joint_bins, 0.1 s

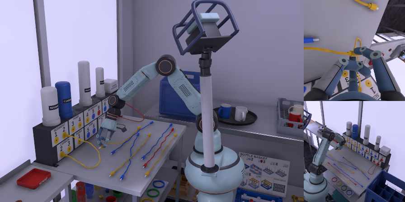R joints -14 26 103 40 38 -84, 493 231 104, 11 46 -88, 37 80 46, 19, tips 0 29 102, 11 1 144, -13 2 145. Torso joints 286. Base. Camera -283 1545 889, 33 -88 -33, -93 -36 2

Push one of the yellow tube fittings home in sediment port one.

120 126 123 119 122 166 8 128 128 128 128 128 128 128 128 128 128 128 128 128
